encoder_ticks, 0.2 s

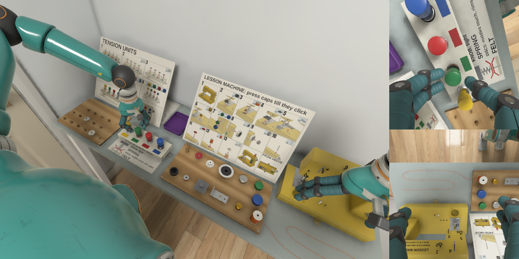R joints -52 104 90 105 -71 102 112, 355 -467 245, 0 0 -100, 0 100 0, 126, tips 0 -75 146, 12 74 147, -12 74 147. L joints 131 67 -115 117 -76 61 -142, 439 179 80, 0 0 -100, -87 49 0, 30, tips 0 24 146, 12 -23 147, -12 -23 147. Torso joints 423. Base. Camera 78 -225 656, 61 25 -75, 44 -90 6
1452,3226,3074,3241,1241,3203,3321,126,0,-75,146,12,74,147,-12,74,147,3539,2813,735,3385,1187,2741,433,30,0,24,146,12,-23,147,-12,-23,147,423,0,0,2048

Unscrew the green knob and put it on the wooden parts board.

1451,3226,3074,3241,1241,3203,3320,126,0,-75,146,12,74,147,-12,74,147,3530,2808,732,3384,1177,2733,439,30,0,24,146,12,-23,146,-12,-23,146,423,0,0,2048
